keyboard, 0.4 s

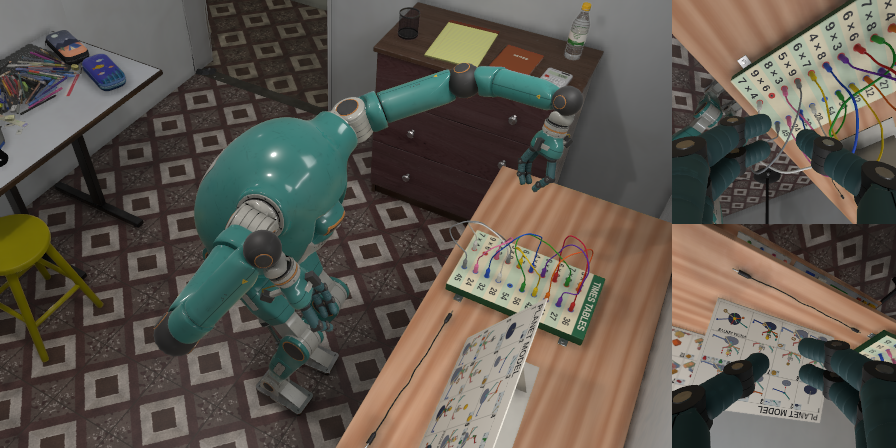R -14 1113 807, 50 86 -4, -1 4 100, 22, tips 0 -20 145, 12 19 146, -12 19 146. L 515 1171 1282, -21 96 -21, 45 -9 -89, 19, tips 0 18 145, 12 -18 146, -12 -18 146. Base. Camera 2193, 0 72 69, 100 0 0

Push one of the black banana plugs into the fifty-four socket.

L> z3 thumb 0 3 1 index 0 -2 1 middle 0 -1 1 B 9 -25 0.0
